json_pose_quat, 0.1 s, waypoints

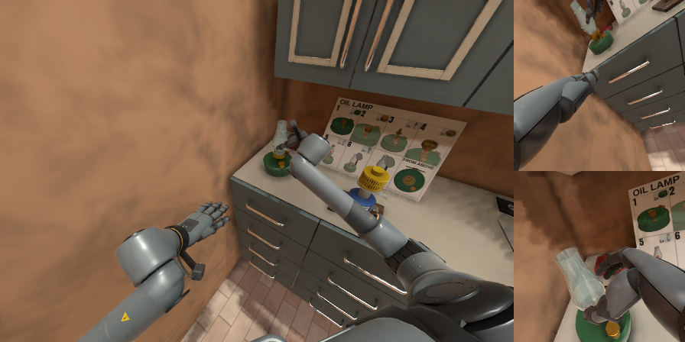R 676 -316 147, 71 39 -59, 48 -88 0, 66, tips 16 6 124, 27 86 125, 6 89 125, -14 43 56. L 416 34 42, 12 -7 -99, -82 56 -13, 29, tips 58 -103 74, 34 -145 95, 6 -153 102, -22 -144 97. Base. Head -17 41. Camera 131 -25 531, 72 -22 -66, -30 -96 0
{"right": {"position": [0.676, -0.316, 0.147], "rotation": [0.110, -0.864, -0.223, -0.438], "gripper": 0.066, "thumb": [0.016, 0.006, 0.124], "index": [0.027, 0.086, 0.125], "middle": [0.006, 0.089, 0.125], "ring": [-0.014, 0.043, 0.056]}, "left": {"position": [0.416, 0.034, 0.042], "rotation": [0.036, -0.467, 0.882, -0.056], "gripper": 0.029, "thumb": [0.058, -0.103, 0.074], "index": [0.034, -0.145, 0.095], "middle": [0.006, -0.153, 0.102], "ring": [-0.022, -0.144, 0.097]}, "base": [0.000, 0.000, 0.000], "head": [-0.300, 0.722]}

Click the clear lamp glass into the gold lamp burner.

{"right": {"position": [0.651, -0.328, 0.147], "gripper": 0.080, "thumb": [0.016, -0.003, 0.124], "index": [0.028, 0.097, 0.125], "middle": [0.006, 0.098, 0.125], "ring": [-0.014, 0.042, 0.061]}, "left": {"position": [0.415, 0.033, 0.043], "rotation": [0.036, -0.467, 0.882, -0.054], "thumb": [0.058, -0.104, 0.074], "index": [0.033, -0.144, 0.095], "middle": [0.006, -0.152, 0.102], "ring": [-0.022, -0.145, 0.097]}}
